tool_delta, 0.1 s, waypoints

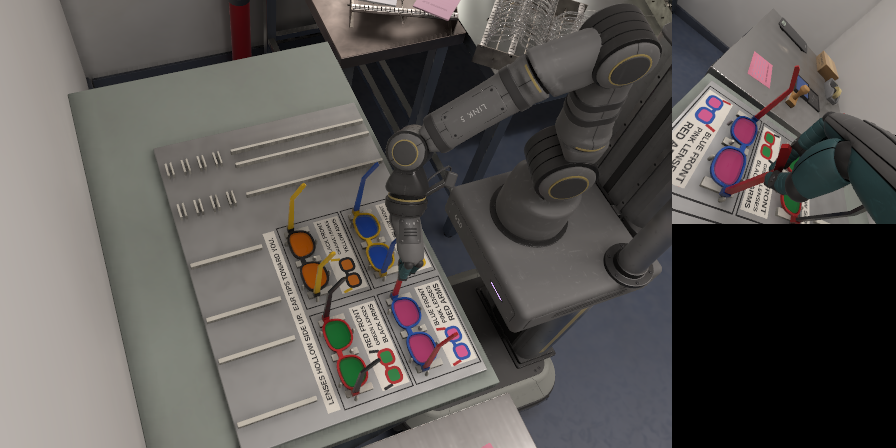R 196 957 505, -1 100 -3, 6 -3 -100, 0, tips 13 31 104, 14 42 105, 6 37 61. Base. Camera 1088, 7 85 52, 100 -9 0

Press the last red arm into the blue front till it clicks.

R498503500502501500500t503523488i505476486m500500497 B500500500
